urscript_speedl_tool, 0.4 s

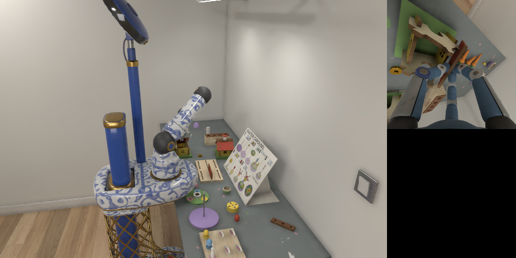R -95 836 1828, -10 88 46, -18 -47 86, 3, tips 0 -11 147, 5 5 146, -7 6 145. Base. Camera 953, 0 39 92, 100 1 0

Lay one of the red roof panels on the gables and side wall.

speedl(in_tool([-0.001, -0.006, 0.004, 0.31, -0.01, 0.01]), a=5)
rq_move(255)
set_thumb([0.000, -0.009, 0.006])
set_index([0.005, 0.005, 0.003])
set_middle([-0.006, 0.005, 0.004])
set_base([0.000, 0.000, 0.000])
